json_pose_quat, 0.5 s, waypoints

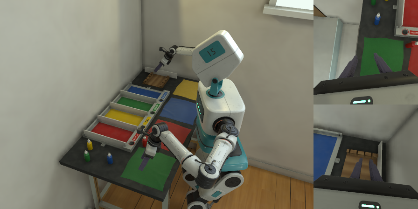R 354 -787 923, 50 -28 -82, -42 -91 5, 26. L 474 254 959, 34 -6 -94, -18 -98 0, 64. Base. Camera 454 1217 2058, -4 -80 -60, -100 5 1
{"right": {"position": [0.354, -0.787, 0.923], "rotation": [0.089, 0.933, -0.198, 0.288], "gripper": 0.026}, "left": {"position": [0.474, 0.254, 0.959], "rotation": [0.014, 0.981, -0.089, 0.173], "gripper": 0.064}, "base": [0.000, 0.000, 0.000]}

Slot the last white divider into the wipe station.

{"right": {"position": [0.322, -0.849, 0.912], "rotation": [0.100, 0.933, -0.196, 0.286]}, "left": {"rotation": [0.013, 0.981, -0.089, 0.173]}}
